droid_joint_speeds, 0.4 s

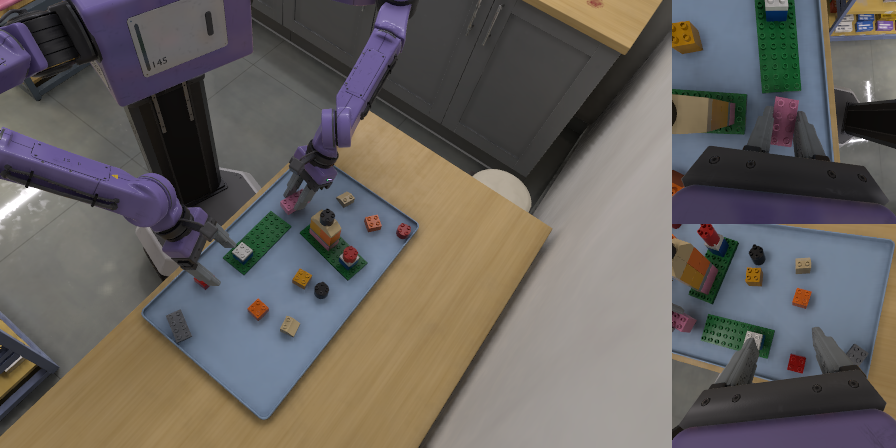R joints 130 47 34 118 80 33 19, 524 -164 106, 41 33 -85, 63 -78 1, 76. L joints 94 46 68 111 86 55 -46, 455 67 49, 1 -47 -88, -100 -3 0, 31. Torso joints 780. Base. Camera 942 -298 1030, -34 36 -87, 59 80 10

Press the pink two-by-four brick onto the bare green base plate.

[-0.23, 0.34, 0.26, -0.43, 0.84, 0.52, -2.06, 0.19, 0.01, -0.53, 0.05, -0.20, -0.32, -0.12, 1.04, 0.78, 0.000, 0.000, 0.000, 0.000]
